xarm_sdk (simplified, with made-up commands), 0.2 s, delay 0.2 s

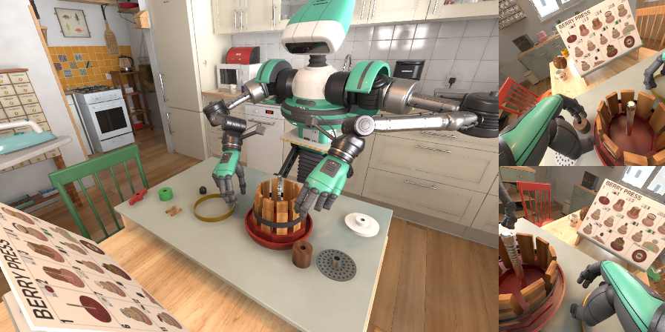R 513 54 192, -9 26 -96, 96 28 -2, 38, tips 15 21 124, 24 75 125, 6 73 125, -10 41 65, -21 40 59. L 470 264 238, 2 -25 -97, -99 -15 2, 38, tips 20 -22 124, 24 -74 125, 6 -75 126, -10 -40 66, -21 -39 60. Base. Camera 902 507 595, -62 -64 -45, -71 71 -3
right.set_servo_cartesian([512.7, 54.3, 192.0, -178.9, -15.9, 106.0])
right.set_gripper_position(339)
right.move_thumb(15.1, 20.6, 124.3)
right.move_index(23.5, 74.6, 125.3)
right.move_middle(6.2, 73.1, 125.3)
right.move_ring(-9.9, 40.8, 64.8)
right.move_little(-21.0, 39.7, 58.8)
left.set_servo_cartesian([470.5, 264.1, 238.2, 179.0, -14.2, -81.3])
left.set_gripper_position(334)
left.move_thumb(20.2, -21.6, 124.1)
left.move_index(24.0, -73.9, 125.5)
left.move_middle(6.3, -74.6, 125.6)
left.move_ring(-9.7, -39.9, 65.9)
left.move_little(-21.4, -38.8, 59.7)
base.move(0.0, 0.0, 0.0)

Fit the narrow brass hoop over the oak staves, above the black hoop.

right.set_servo_cartesian([567.5, -43.5, 166.4, -179.6, -15.2, 116.0])
right.set_gripper_position(356)
right.move_thumb(15.0, 19.5, 124.8)
right.move_index(23.1, 73.7, 125.2)
right.move_middle(6.1, 74.2, 125.3)
right.move_ring(-10.1, 39.8, 66.3)
right.move_little(-21.1, 38.7, 59.3)
left.set_servo_cartesian([472.8, 245.8, 326.0, 176.4, -16.2, -79.6])
left.set_gripper_position(356)
left.move_thumb(15.5, -19.3, 124.6)
left.move_index(23.4, -73.8, 125.5)
left.move_middle(6.3, -74.7, 125.5)
left.move_ring(-9.7, -39.8, 65.8)
left.move_little(-21.2, -38.8, 59.7)
base.move(0.0, 0.1, 0.0)
